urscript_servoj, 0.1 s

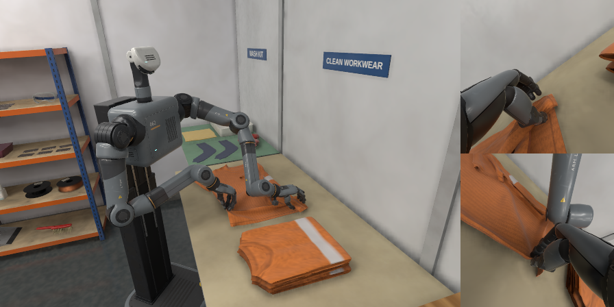R joints 1 18 -57 120 0 -70 17, 373 57 79, 1 -1 -100, 71 70 0, 0, tips 15 37 124, 24 51 125, 6 51 126, -13 48 121. L joints 66 35 -116 75 20 -78 143, 658 246 33, 33 32 -89, -64 -62 -46, 38, tips 16 -19 124, 26 -74 125, 6 -74 124, -15 -74 121. Torso joints 742. Base. Camera 875 -933 791, -40 84 -38, 91 40 -6
servoj([0.0224, 0.3184, -0.9985, 2.0938, -0.0027, -1.2164, 0.3025]) # right
rq_move(255) # right
set_thumb([0.015, 0.037, 0.124]) # right
set_index([0.024, 0.051, 0.125]) # right
set_middle([0.006, 0.051, 0.126]) # right
set_ring([-0.013, 0.048, 0.121]) # right
servoj([1.1503, 0.6166, -2.0234, 1.3028, 0.3484, -1.3696, 2.4896]) # left
rq_move(153) # left
set_thumb([0.016, -0.019, 0.124]) # left
set_index([0.026, -0.074, 0.125]) # left
set_middle([0.006, -0.074, 0.124]) # left
set_ring([-0.015, -0.074, 0.121]) # left
set_torso([0.742])
set_base([0.000, 0.000, 0.0000])

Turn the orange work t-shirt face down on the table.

set_thumb([0.019, 0.059, 0.116]) # right
set_index([0.023, 0.039, 0.120]) # right
set_middle([0.006, 0.043, 0.122]) # right
set_ring([-0.012, 0.048, 0.121]) # right
servoj([1.1557, 0.6412, -2.0044, 1.3185, 0.3787, -1.3248, 2.4574]) # left
set_thumb([0.017, -0.019, 0.124]) # left
set_index([0.026, -0.075, 0.125]) # left
set_base([0.000, 0.000, -0.0003])
